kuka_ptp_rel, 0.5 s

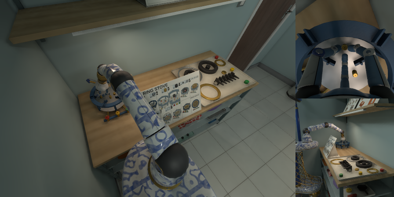R joints -7 69 0 53 22 49 53, 720 156 859, 17 31 -94, 52 -83 -18, 20, tips 0 -19 146, 15 9 146, -15 9 147. Torso joints 581. Base. Camera 7 117 1599, 55 -28 -79, -46 -89 0

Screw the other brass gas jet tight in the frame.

PTP_REL {A1 -0.49, A2 2.99, A3 0.35, A4 -3.39, A5 -2.50, A6 0.67, A7 -5.86}
